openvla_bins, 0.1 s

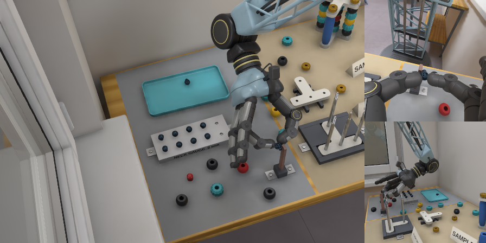R 206 51 1008, 31 93 -18, -92 25 -30, 7, tips 0 -17 159, 30 101 174, 0 13 161, -30 95 177. Base. Camera 1715, -8 -62 -78

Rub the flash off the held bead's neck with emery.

128 131 132 128 128 128 0 128 128 128 128 128 128 128 128 128 128 128 128 128 128 128
